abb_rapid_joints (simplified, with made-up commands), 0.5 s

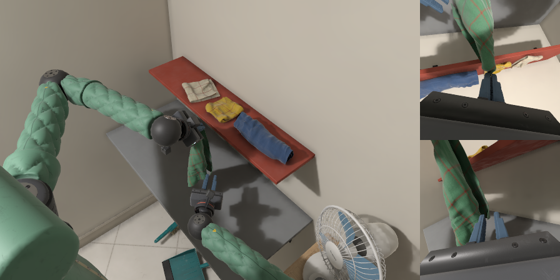R joints 66 17 -102 115 -31 -56 -84, 633 273 181, 70 71 -5, 72 -70 0, 19. L joints 80 70 -76 143 37 -97 57, 636 345 392, 75 31 -58, -5 90 42, 2. Torso joints 748. Base. Camera 208 -330 1164, 39 57 -72, 82 -57 0
T_ROB_R: MoveAbsJ [66.0,17.2,-102.3,114.6,-30.9,-56.0,-83.5], v10, fine, tool0;
T_ROB_R: g_MoveTo 19.1;
T_ROB_L: MoveAbsJ [80.3,70.2,-76.1,143.0,36.7,-97.4,57.1], v10, fine, tool0;
T_ROB_L: g_MoveTo 2.3;
Set_torso [747.6];
Set_base [0.0,0.0,0.0];

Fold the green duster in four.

T_ROB_R: MoveAbsJ [66.2,15.9,-101.7,112.3,-30.3,-54.9,-83.3], v40, fine, tool0;
T_ROB_L: MoveAbsJ [80.3,70.2,-76.1,143.1,36.7,-97.4,57.1], v10, fine, tool0;
T_ROB_L: g_MoveTo 3.0;
